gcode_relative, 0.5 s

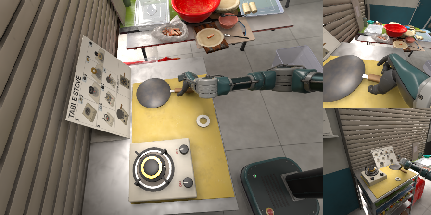R 541 -549 900, 51 -16 -84, -32 -95 -1, 48, tips 15 4 124, 15 90 126, 6 43 74, -10 40 66, -21 39 59. Base. Camera 638 -76 1622, 1 -47 -88, -97 19 -12

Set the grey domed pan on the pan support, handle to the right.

G91 G1 X6.2 Y1.8 Z-6.4 A-0.2 B-0.4 C0.0 S40.1
M100 (thumb) -0.1 8.3 0.0
M100 (index) 0.0 -7.1 0.0
